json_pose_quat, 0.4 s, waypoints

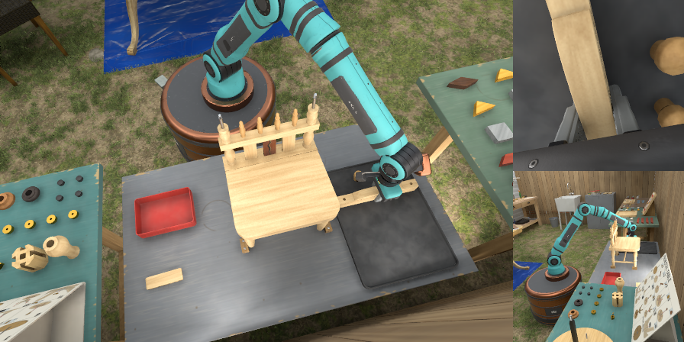R 727 -543 21, 0 0 -100, -40 92 0, 28. Base. Camera 460 -1000 970, -13 45 -88, 98 18 -6
{"arm": {"position": [0.727, -0.543, 0.021], "rotation": [0.001, 0.203, -0.979, 0.000], "gripper": 0.028}, "base": [0.000, 0.000, 0.000]}

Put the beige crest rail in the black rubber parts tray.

{"arm": {"position": [0.727, -0.543, 0.020], "rotation": [0.001, 0.203, -0.979, -0.001], "gripper": 0.046}}
